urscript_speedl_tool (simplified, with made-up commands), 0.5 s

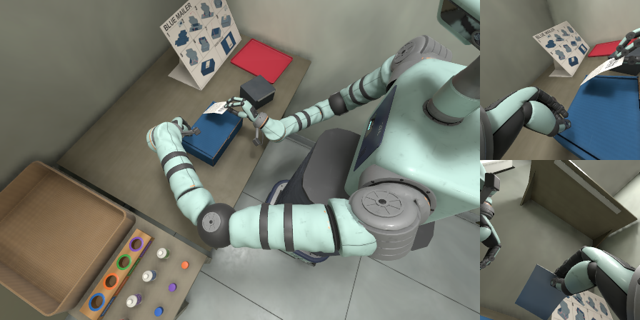R -14 657 521, -92 28 28, -17 -92 36, 0, tips 12 35 103, 16 43 106, 4 44 104. L -150 687 427, 34 93 15, 42 0 -91, 3, tips 13 -32 104, 18 -47 105, 3 -47 105. Base. Camera 1574, 4 91 42, 100 -5 0

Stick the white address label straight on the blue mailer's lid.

right: speedl(in_tool([0.064, -0.033, 0.028, -0.02, 0.02, 0.02]), a=5)
right: rq_move(255)
right: set_thumb([0.000, 0.000, 0.000])
right: set_index([0.000, 0.000, 0.000])
right: set_middle([0.000, 0.000, 0.000])
left: speedl(in_tool([0.000, 0.002, -0.001, 0.00, 0.00, 0.00]), a=5)
left: rq_move(245)
left: set_thumb([0.000, 0.000, 0.000])
left: set_index([0.000, 0.000, 0.000])
left: set_middle([0.000, 0.000, 0.000])
set_base([0.000, 0.000, 0.000])
